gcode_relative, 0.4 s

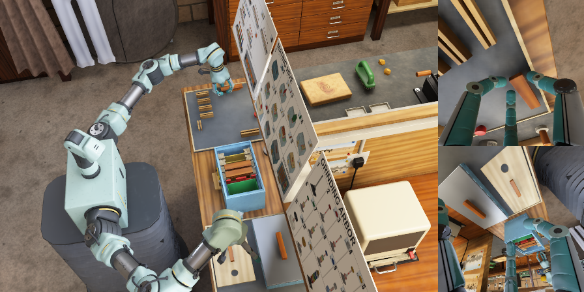R 484 -320 230, 13 34 -93, -50 84 23, 101, tips 0 -109 130, 29 16 146, -29 17 147. L 578 502 30, 14 0 -99, -4 100 0, 34, tips 0 39 147, 15 -9 146, -15 -9 146. Base. Camera 414 -936 1527, 5 60 -80, 98 -16 -7

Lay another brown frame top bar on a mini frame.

T1 G91 G1 X0.0 Y0.0 Z0.0 A0.0 B0.0 C0.0 S101.7
T2 G91 G1 X0.0 Y0.0 Z0.0 A0.0 B0.0 C0.0 S19.1
T2 M100 (thumb) 0.0 -9.0 0.0
T2 M100 (index) -7.5 4.3 0.9
T2 M100 (middle) 6.4 4.1 0.8
